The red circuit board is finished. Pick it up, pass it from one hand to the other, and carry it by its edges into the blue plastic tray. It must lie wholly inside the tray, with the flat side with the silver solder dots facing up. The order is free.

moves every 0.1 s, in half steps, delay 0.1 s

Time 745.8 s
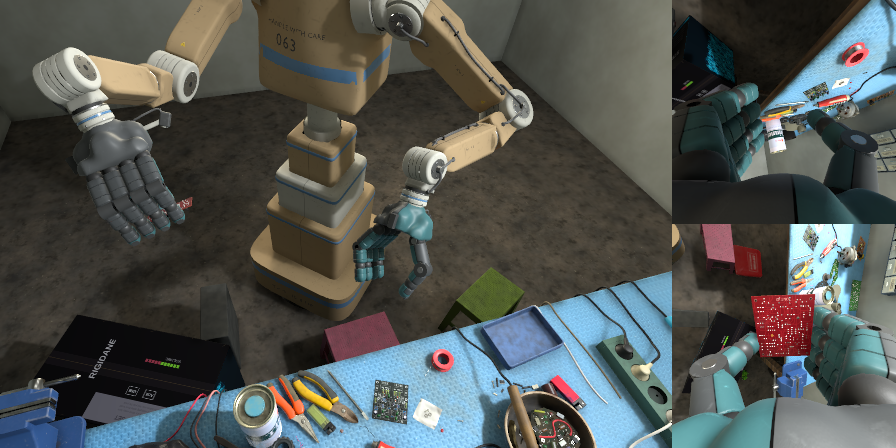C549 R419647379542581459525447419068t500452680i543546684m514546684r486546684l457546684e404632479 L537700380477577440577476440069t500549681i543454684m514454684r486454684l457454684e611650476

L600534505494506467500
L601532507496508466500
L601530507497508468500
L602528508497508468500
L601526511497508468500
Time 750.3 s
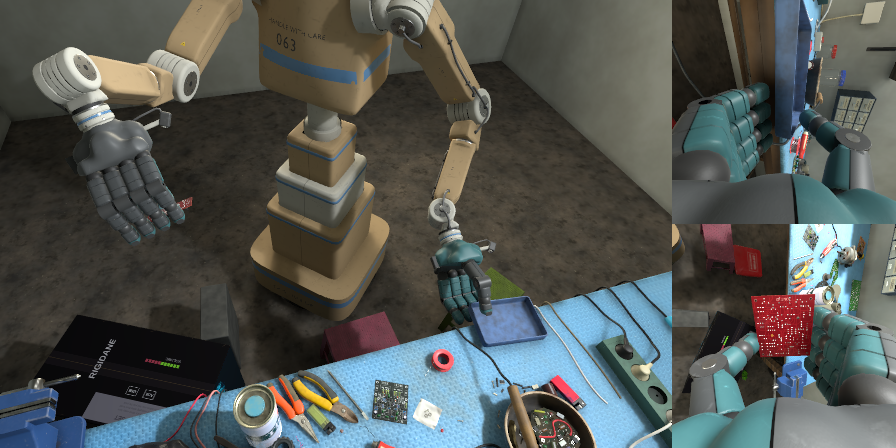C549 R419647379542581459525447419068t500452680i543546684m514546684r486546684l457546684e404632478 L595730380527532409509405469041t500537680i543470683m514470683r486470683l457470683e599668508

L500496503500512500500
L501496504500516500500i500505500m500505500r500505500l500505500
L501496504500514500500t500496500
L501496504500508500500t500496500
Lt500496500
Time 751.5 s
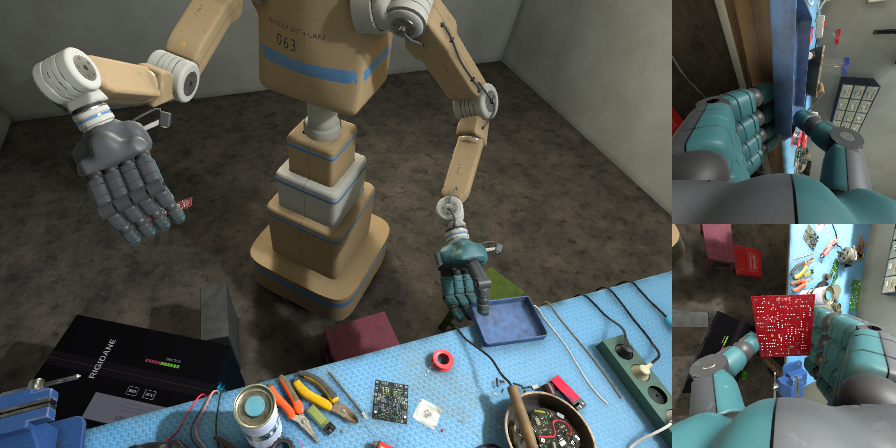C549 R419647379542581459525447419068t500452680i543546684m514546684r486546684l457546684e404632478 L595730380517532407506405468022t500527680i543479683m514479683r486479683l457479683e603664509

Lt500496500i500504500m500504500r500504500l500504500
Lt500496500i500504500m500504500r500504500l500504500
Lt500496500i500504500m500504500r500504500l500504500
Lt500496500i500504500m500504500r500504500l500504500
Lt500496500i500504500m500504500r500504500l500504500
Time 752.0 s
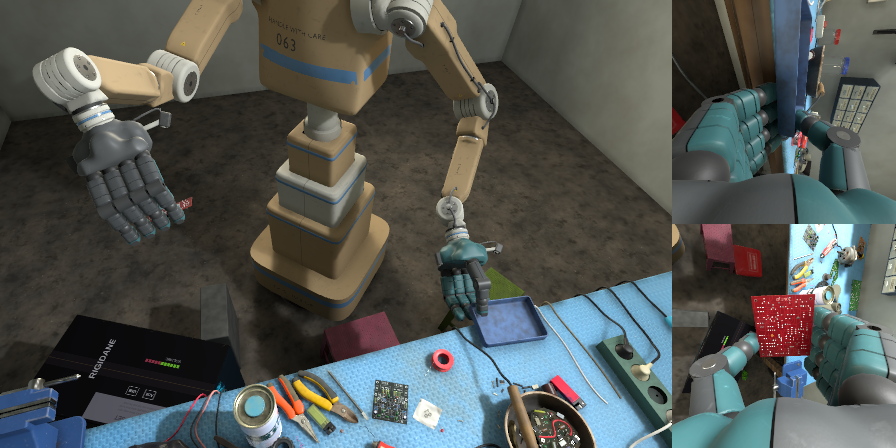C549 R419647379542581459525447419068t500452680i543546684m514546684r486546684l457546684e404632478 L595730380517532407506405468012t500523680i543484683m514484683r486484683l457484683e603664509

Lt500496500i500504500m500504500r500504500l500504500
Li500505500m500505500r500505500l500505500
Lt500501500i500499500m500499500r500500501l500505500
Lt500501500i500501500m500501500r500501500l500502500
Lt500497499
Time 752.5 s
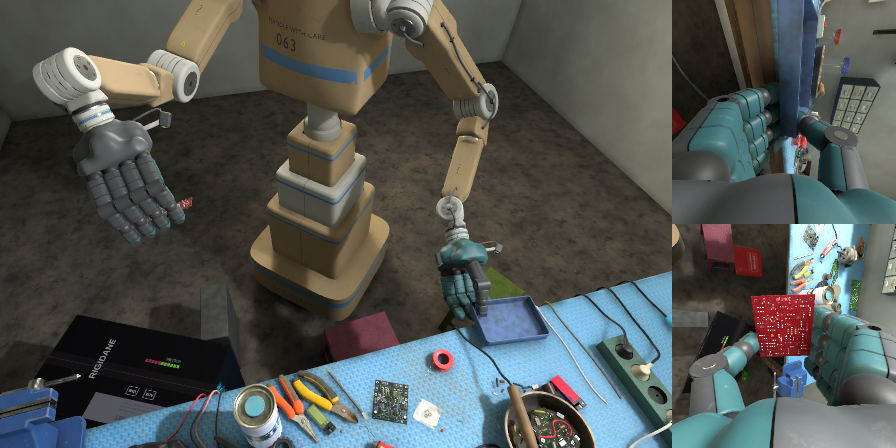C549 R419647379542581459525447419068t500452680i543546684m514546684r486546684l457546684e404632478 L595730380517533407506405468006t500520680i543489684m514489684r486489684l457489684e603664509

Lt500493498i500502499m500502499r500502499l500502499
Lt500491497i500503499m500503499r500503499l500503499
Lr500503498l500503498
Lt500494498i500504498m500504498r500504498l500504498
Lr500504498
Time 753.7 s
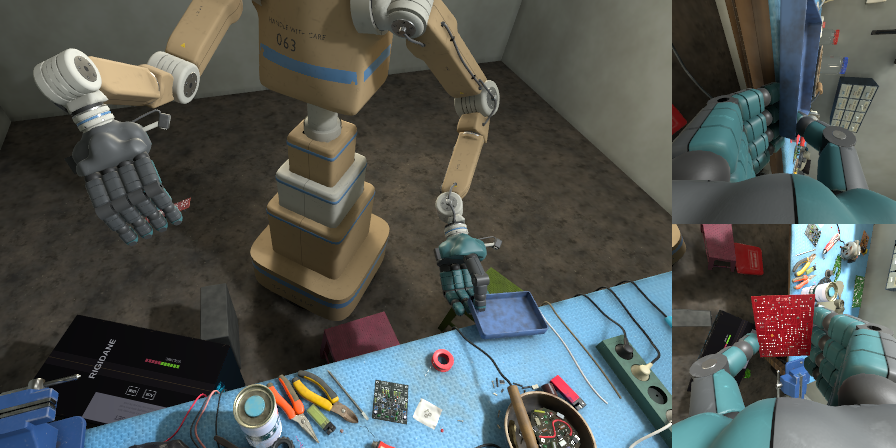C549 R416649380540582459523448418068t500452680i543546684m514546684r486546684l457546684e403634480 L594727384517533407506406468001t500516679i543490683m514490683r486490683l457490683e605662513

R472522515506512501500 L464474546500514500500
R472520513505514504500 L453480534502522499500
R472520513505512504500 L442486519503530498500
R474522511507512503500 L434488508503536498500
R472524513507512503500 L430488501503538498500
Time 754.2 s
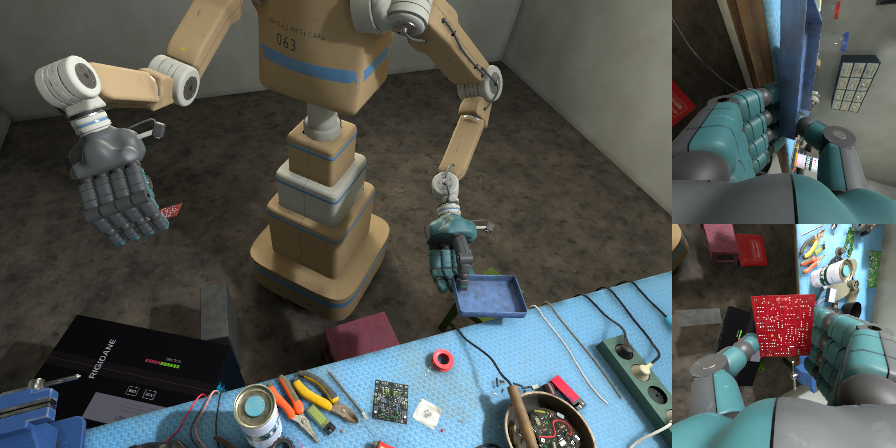C549 R409656384533585459514453413068t500452680i543546684m514546684r486546684l457546684e402638482 L583722394503535406501406465001t500516679i543490683m514490683r486490683l457490683e608657522

R473522514507512503500 L426488496503540498500
R473522514505512504500 L424488497503540498500
R473522514505512504500 L423486499503540498500
R473522514508512504500 L421486500502540499500
R476520515508512504500 L421486500502540499500
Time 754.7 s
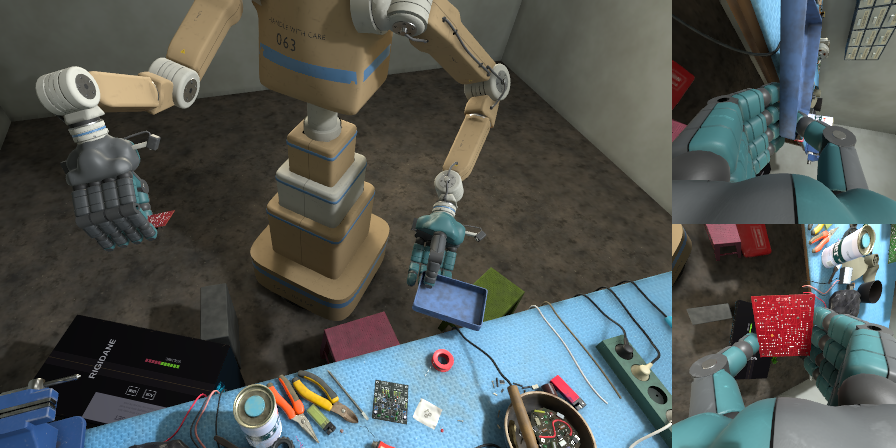C549 R401663386526588461504459409068t500452680i543546684m514546684r486546684l457546684e401641485 L563719393471538412486408464001t500516679i543490683m514490683r486490683l457490683e611654518

R474520516506512505500 L420488501502542499500
R476520517505512504500 L415488502502542499500
R476520517508512504500 L414490503502540499500
R476520517508512504500 L412492504503540500500
R476520517508512504500 L410494505501540502500
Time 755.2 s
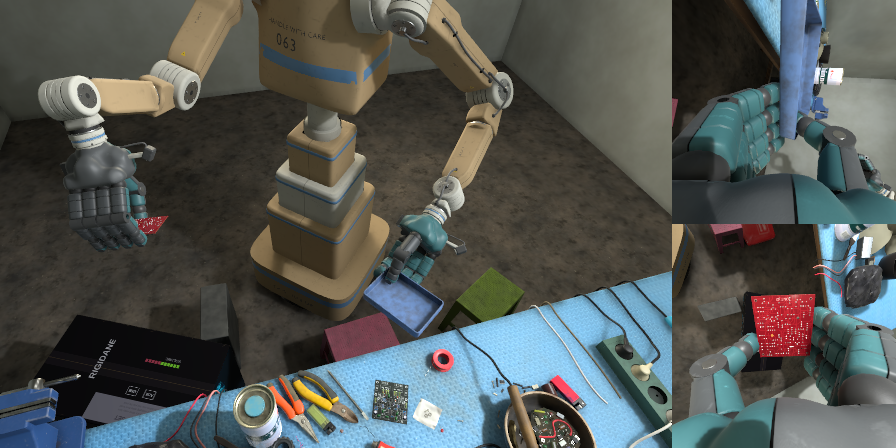C549 R394670390519592465495465406068t500452680i543546684m514546684r486546684l457546684e400643486 L540717394442540429473408471001t500516679i543490683m514490683r486490683l457490683e610657509

R475520520508512504500 L409494506500540500500
R477518519506512505500 L404496507500540500500
R476518522507512507500 L398498509500540500500
R478518521509512506500 L395498508500540500500
R478518521509512506500 L392498511502538499500
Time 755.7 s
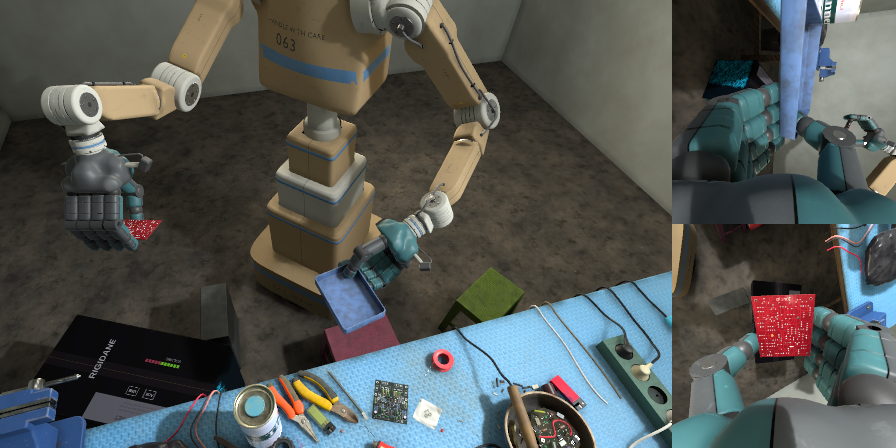C549 R388676394511595470486471405068t500452680i543546684m514546684r486546684l457546684e400645488 L514717395420539454466408482001t500516679i543490683m514490683r486490683l457490683e601667497

R479518522509512506500 L389498510500536497500
R480518524509512506500 L389496513499536498500
R480516524509512506500 L389494513500534500500
R480516524509512506500 L389496513502532499500
R481516526509512506500 L388494516500530497500
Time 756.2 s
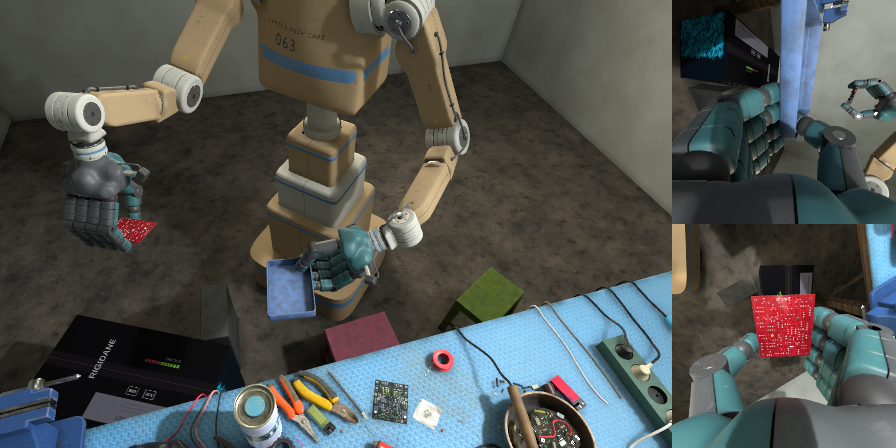C549 R382682399503597477476479405068t500452680i543546684m514546684r486546684l457546684e401647489 L484718399410539483461408494001t500516679i543490683m514490683r486490683l457490683e580678484

R481516528509512506500 L388492519499528498500
R481514528510512507500 L389490520500526500500
R481514528512512506500 L389490520500526500500
R483514527512512506500 L390488522499524498500
R482514530510512507500 L391486524499522498500
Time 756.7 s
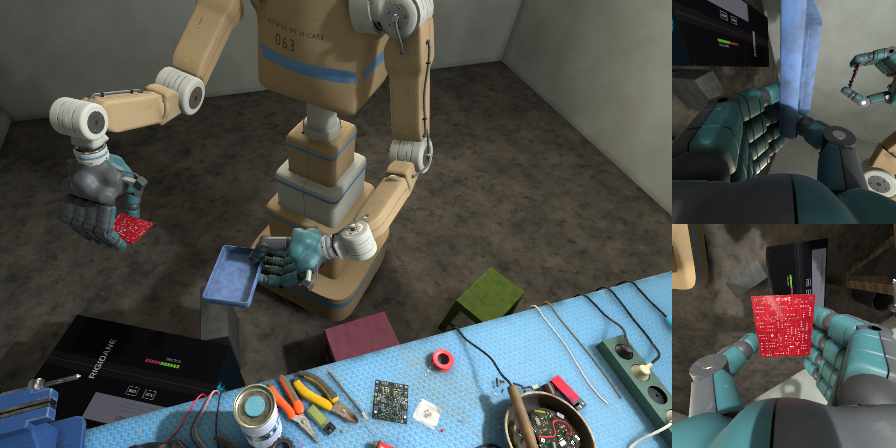C549 R377687406495599487467486407068t500452680i543546684m514546684r486546684l457546684e401649490 L454717404408539507461408504001t500516679i543490683m514490683r486490683l457490683e554683472

R483514532510512507500 L392484528502520499500
R483512532510512507500 L393484530502520499500
R483512532513514508500 L392482531499520498500t500496499i500504499m500504499
R485512530513514508500 L394480531499518498500
R485512530510512507500 L397478534499518498500
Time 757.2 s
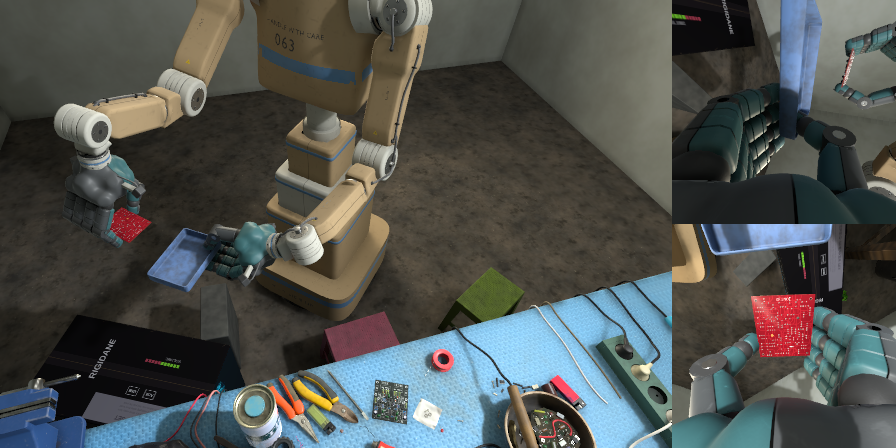C549 R371691414487599498456492410068t500452680i543546684m514546684r486546684l457546684e402651491 L424714411412539525462408511001t500516679i543490683m514490683r486490683l457490683e528680464

R488510531510510507500 L404480534499516498500
R492504520508508504500 L440484523
R499498508 L483492510497502500500
L506496501
hold
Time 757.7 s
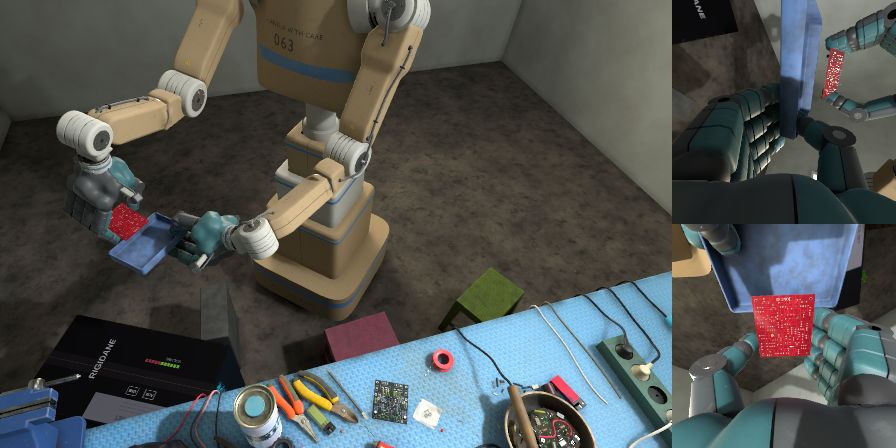C549 R368694419483598507449497414068t500452680i543546684m514546684r486546684l457546684e403652492 L405711418415541535463409516001t500517679i543490683m514490683r486490683l457490683e512673460

hold
hold
R503496500 L504496499
L506496498
R503496500
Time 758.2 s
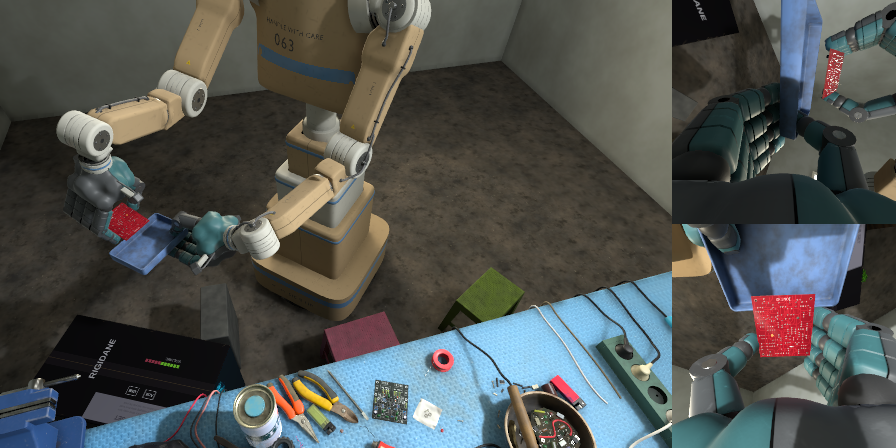C549 R368694419483598507449497414068t500452680i543546684m514546684r486546684l457546684e403652492 L405711417415541534463409516001t500517679i543490683m514490683r486490683l457490683e512673460

hold
hold
hold
R522496489500498500500
R543496477
R553494472
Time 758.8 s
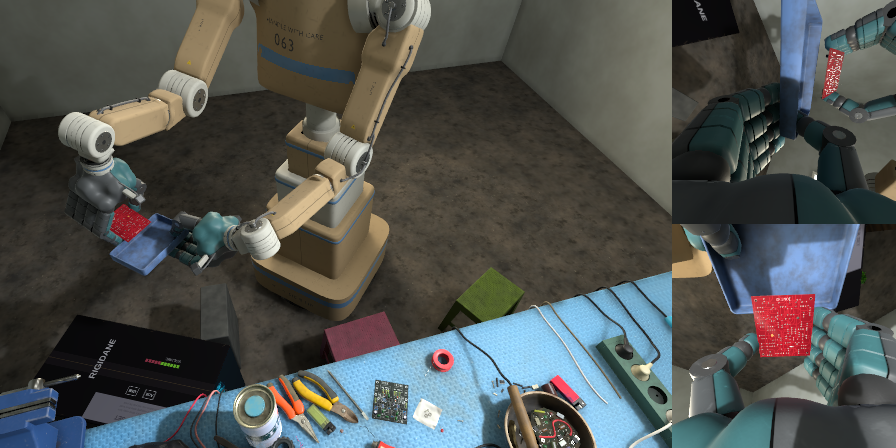C549 R371694417483598507450497414068t500452680i543546684m514546684r486546684l457546684e404651491 L405711417415541534463409516001t500517679i543490683m514490683r486490683l457490683e513673460

R552494473500498500500
R546496475498496501500
R539502479
R526510489500498500500
R515516497
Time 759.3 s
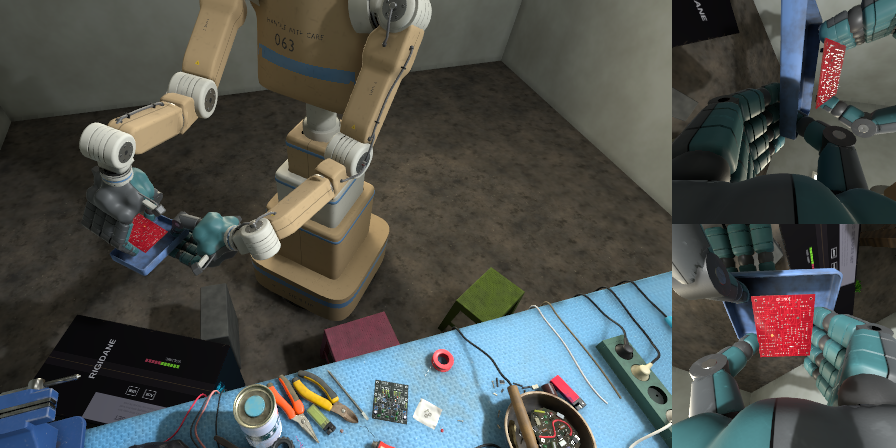C549 R383695410483598506451497413068t500452680i543546684m514546684r486546684l457546684e412649486 L406711417415541534463409516001t500517679i543490683m514490683r486490683l457490683e512673460

R506522501
R502522503
R501514504
R500506503t500504500i500499500m500498500
Rt500501500m500499500r500499500l500499500
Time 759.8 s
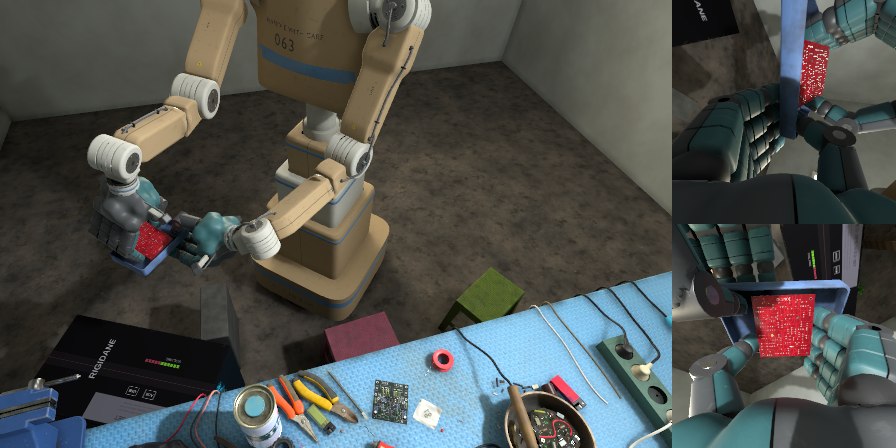C549 R384700410483598507452497413068t500452680i543546684m514546684r486546684l457546684e413649486 L406711417415541534463409516001t500517679i543490683m514490683r486490683l457490683e512673460

Rt500499500i500501500m500501500r500501500l500501500
Rt500499500i500502500m500502500r500502500l500502500
Rt500498500i500503500m500503500r500503500l500503500
Rt500497500i500503500m500503500r500503500l500503500
Rt500494500i500506500m500505500r500505500l500505500
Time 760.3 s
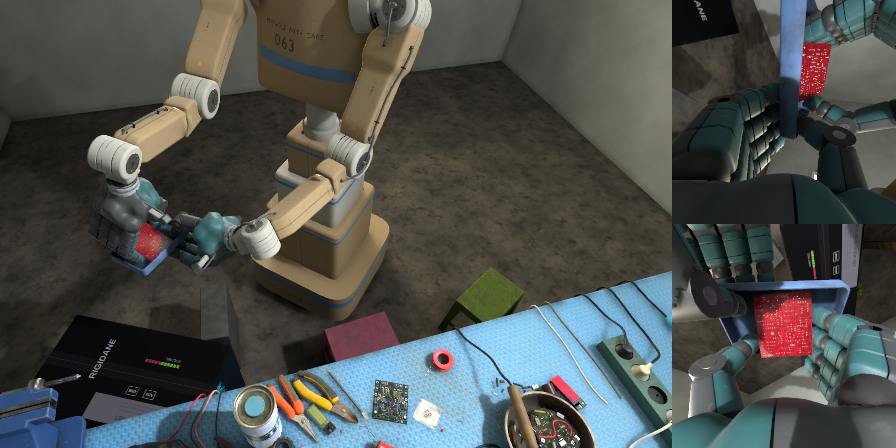C549 R383701410483598506452497413071t500451680i543548684m514548684r486548684l457548684e413649486 L406711417415541534463409516001t500517679i543490683m514490683r486490683l457490683e512673460

Rt500494500
Ri500503500
Rm500501500r500501500l500501500
hold
R502486503
R502472503
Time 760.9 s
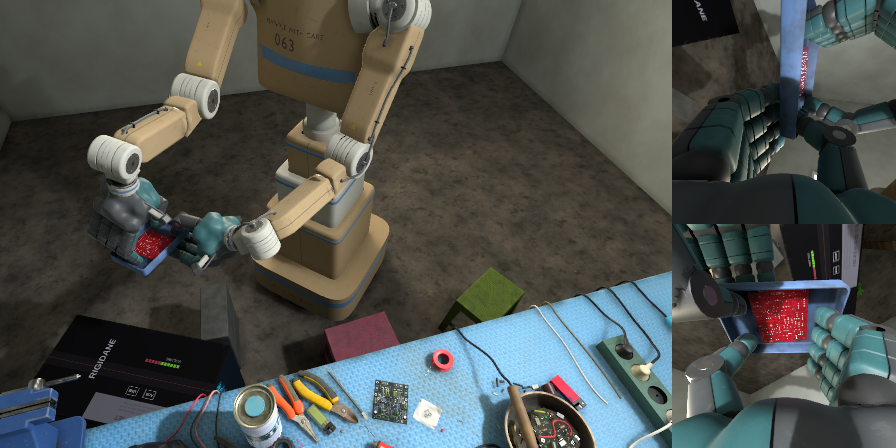C549 R383701410483598507452497413081t500445680i543552684m514552684r486552684l457552684e413649486 L406711417415541534463409516001t500517679i543490683m514490683r486490683l457490683e512673460

R502458503
R501452502
R501456502
R501466504
R501482504
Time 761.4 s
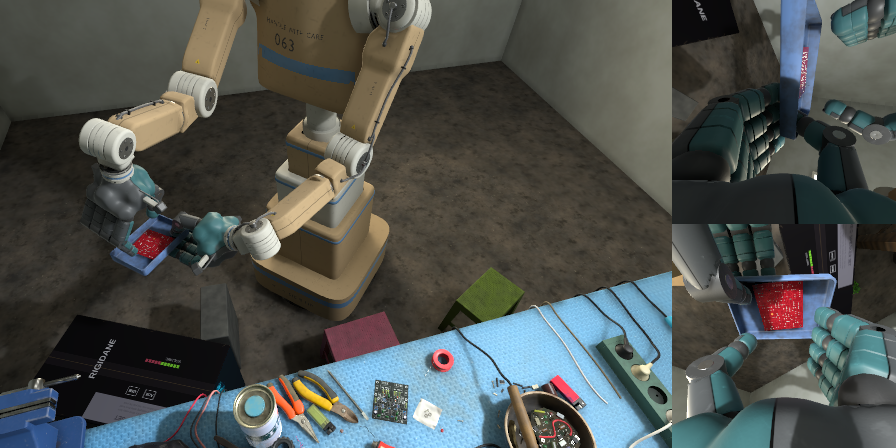C549 R384691410483598506452497413081t500445680i543552684m514552684r486552684l457552684e412647484 L406711417415541534463409516001t500517679i543490683m514490683r486490683l457490683e512673460

hold
hold
R481494511484500502500 L520500498500496500500
R459492522469500505500 L545504490501494502500
R449492532462500505500 L571512486501490502500
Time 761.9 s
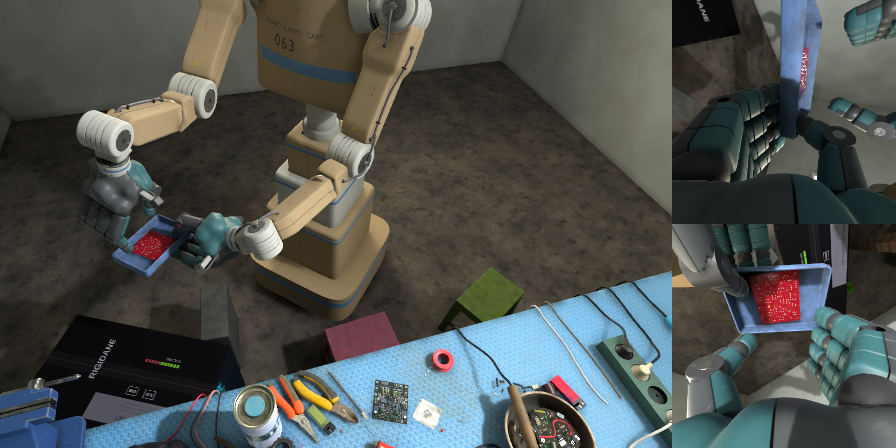C549 R381689411482598499452490413081t500445680i543552684m514552684r486552684l457552684e411649486 L408712416415541533462409515001t500517679i543490683m514490683r486490683l457490683e514674460

R449492529462500505500 L586512480501488502500
R453494527465500506500 L600516478501486502500
R455494523467500506500 L606514476501484502500
R464494518472500505500 L608516479501484502500
R476496515481500504500 L606512480501484502500
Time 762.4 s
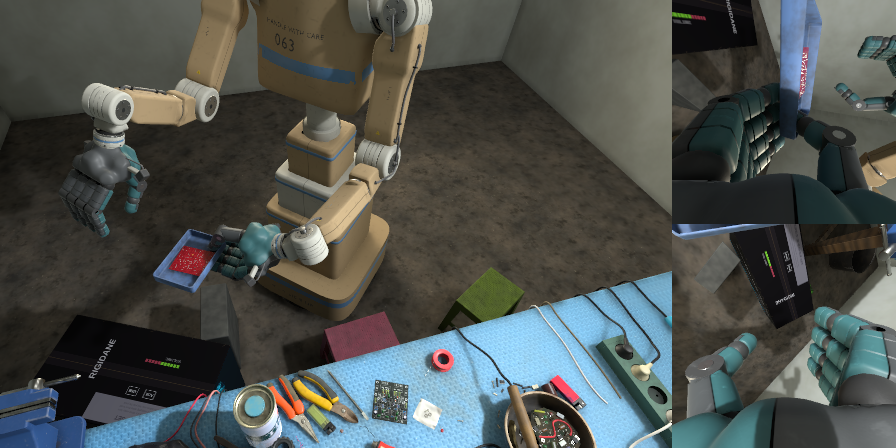C549 R368688417477592467453460421081t500445680i543552684m514552684r486552684l457552684e405666506 L433716410411540522461408509001t500517679i543490683m514490683r486490683l457490683e533681465

R487496509488500501500 L609512481501482502500t500497500i500505498m500505498
R493496505 L610510483500480500500
R498496501498502501500 L607508485500478500500
L608504486498476501500
L610504488500476503500
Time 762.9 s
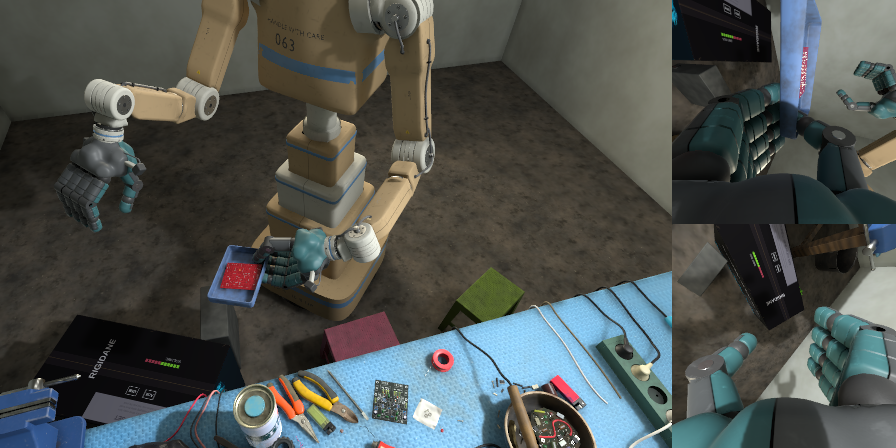C549 R365687418476588460453453425081t500445680i543552684m514552684r486552684l457552684e402669513 L462719404409540505460408502001t500517680i543490683m514490683r486490683l457490683e558683473

L608504489500474503500
L606502490498472501500
R500498503 L607500492498470501500
L607496492500468503500
L606496493500466503500
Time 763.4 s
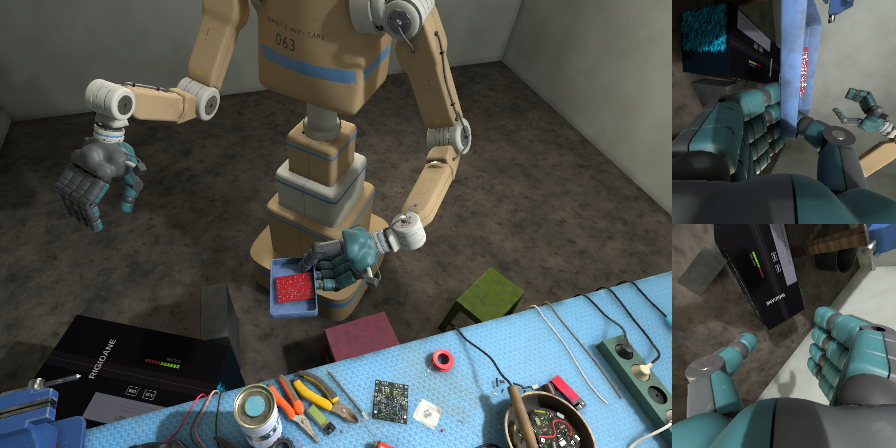C549 R365687418476588460453453425081t500445680i543552684m514552684r486552684l457552684e403669513 L492720400410540481461408492001t500517680i543490683m514490683r486490683l457490683e583677485

L603496496500466500500
L600496495500464500500
L596494493500462503500
L590494492500460503500
L583494492498460501500
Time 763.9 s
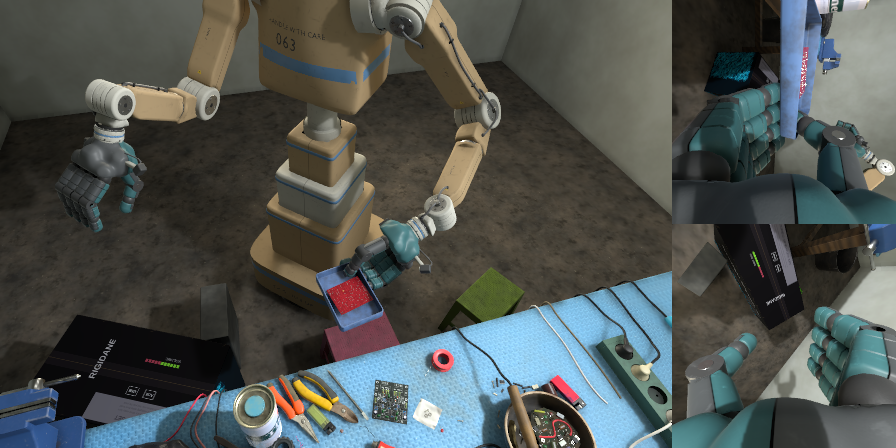C549 R365687418476588460453453425081t500445680i543552684m514552684r486552684l457552684e403669513 L520720398421540454466408479001t500517680i543490683m514490683r486490683l457490683e603665498

L579494493498460501500
L575496495496460501500
L573498495496460501500
L570498494497460500500
L567498494498460501500
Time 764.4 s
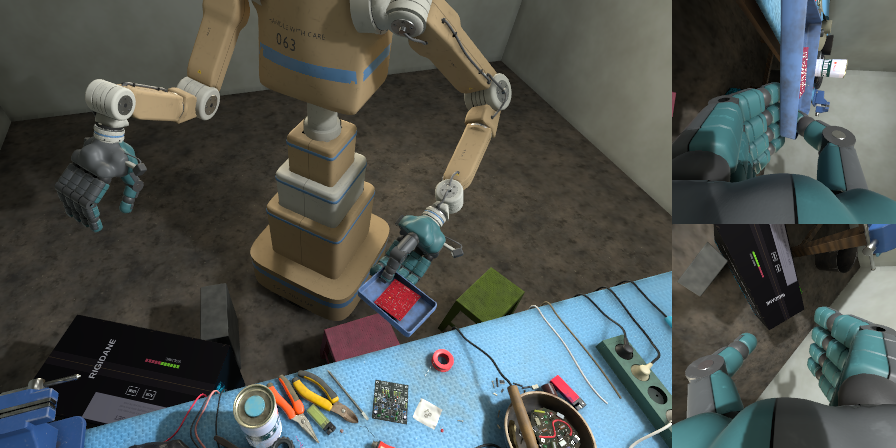C549 R365687418476588460453453425081t500445680i543552684m514552684r486552684l457552684e403669513 L542719395443539428476408469001t500517680i543490683m514490683r486490683l457490683e610657509

L564500493498460501500
L565502495498460501500
L564504496497460500500
L562506497497460500500
L560506499498460501500
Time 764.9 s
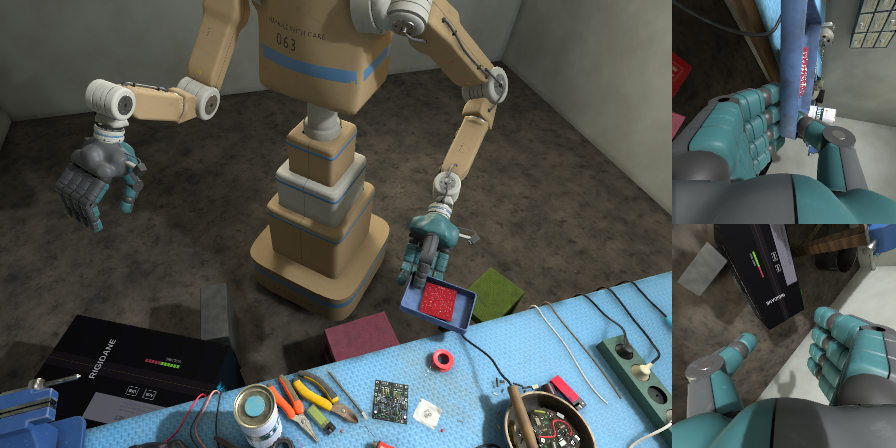C549 R365687418476588460453453425081t500445680i543552684m514552684r486552684l457552684e403669513 L560721393472539412488408463001t500517680i543490683m514490683r486490683l457490683e609656517

L560506499498462501500
L560506499498462501500
L559506500498460501500
L556506499500460500500
L555504498500460500500
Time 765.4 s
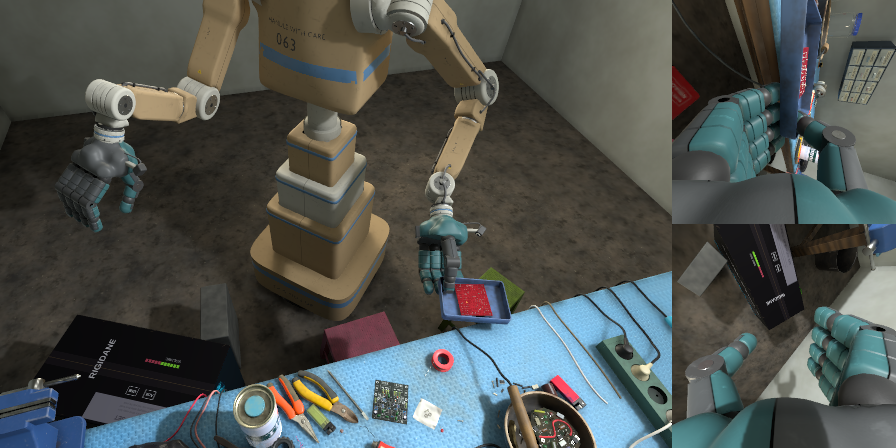C549 R365687418476588460453453425081t500445680i543552684m514552684r486552684l457552684e403669513 L578723392504539408503408461001t500517680i543490683m514490683r486490683l457490683e605660521

L552504497500462500500
L547506493502464499500
L540508484502470499500
L533510474500478500500
L524514465500488500500t500496498i500504498m500504498
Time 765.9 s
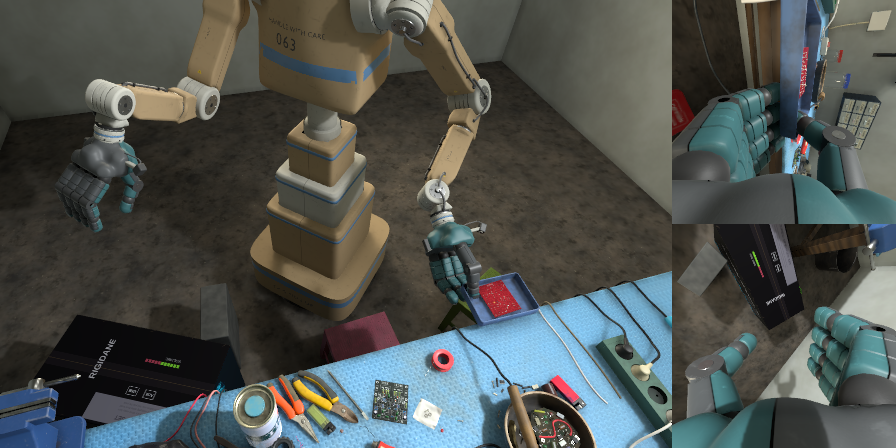C549 R365687418476588460453453425081t500445680i543552684m514552684r486552684l457552684e403669513 L591726390531540414515408463001t500517680i543490683m514490683r486490683l457490683e601665517

L518516463
L511514467500498500500
L507510475
L505506479
L504500482
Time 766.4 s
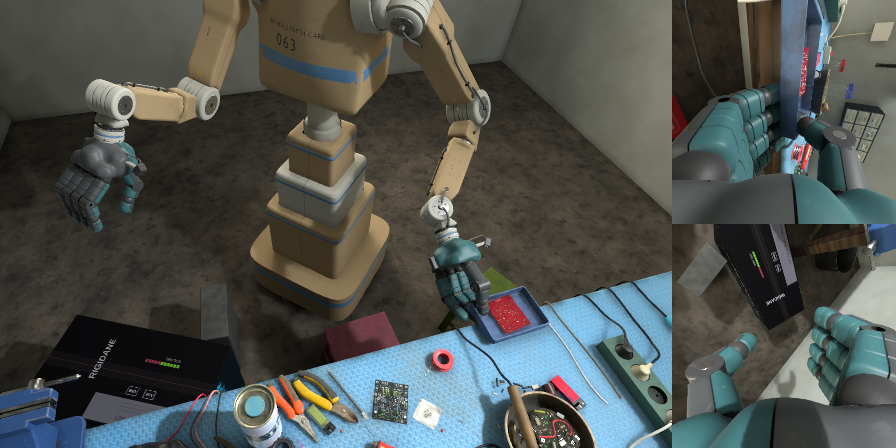C549 R365687418476588460453453425081t500445680i543552684m514552684r486552684l457552684e403669513 L596731381535540415516408463001t500517679i543490683m514490683r486490683l457490683e599668507

hold
L499496498
hold
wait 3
L498494504
R498498504
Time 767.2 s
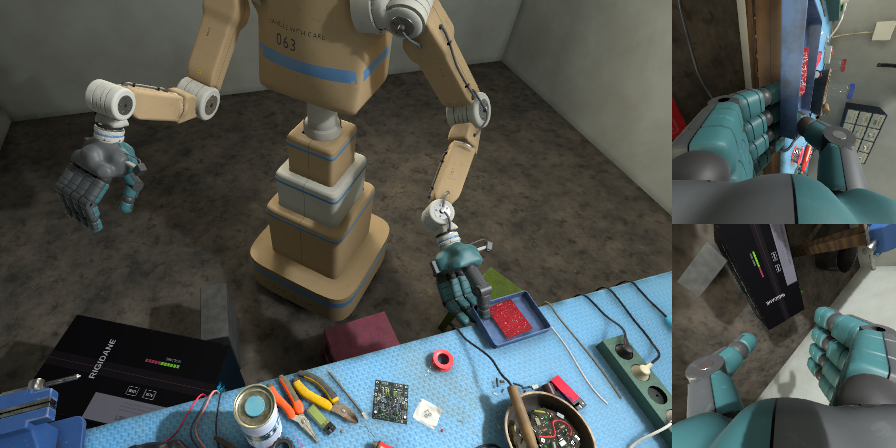C549 R365687418476588460453453425081t500445680i543552684m514552684r486552684l457552684e403669513 L596731378535540415516409463001t500517679i543491683m514491683r486490683l457491683e598668505

L498496504
hold
L500496503499500498500
hold
Lt500498499i500502499m500502499r500501499l500501499
